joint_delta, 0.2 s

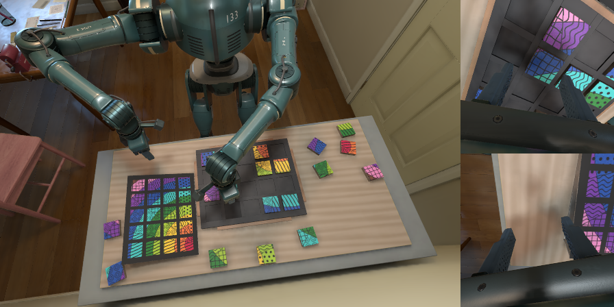R joints 118 58 -121 113 -79 79 -57, 418 -271 136, -1 -1 -100, 96 29 -1, 63. L joints 91 -5 -96 40 -86 87 -28, 590 -10 108, 2 1 -100, -95 -30 -2, 63. Torso joints 463. Base. Camera 779 13 820, -41 0 -91, 9 99 -4

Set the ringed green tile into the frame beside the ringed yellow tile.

R500501500501500500500500 L500500500501500500500500 B504472546
